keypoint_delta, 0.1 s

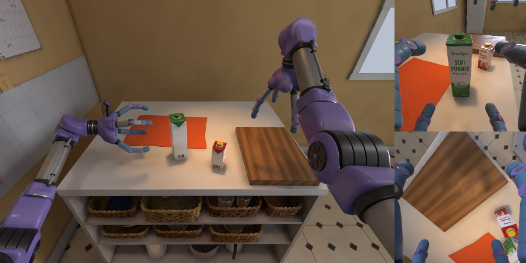R 334 350 643, 11 99 4, -99 11 3, 195, tips 0 -110 179, 109 0 179, 0 109 179, -109 0 179. L -222 440 665, 93 21 31, 37 -67 -64, 156, tips 0 88 179, 88 0 179, 0 -88 179, -88 0 179. Camera 633, 0 57 82, 100 0 0

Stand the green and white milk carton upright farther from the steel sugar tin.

R500500500500500499500499499t500500500m500500500 L515498506501496497499508498t500500500i501500500m500499500r499500500
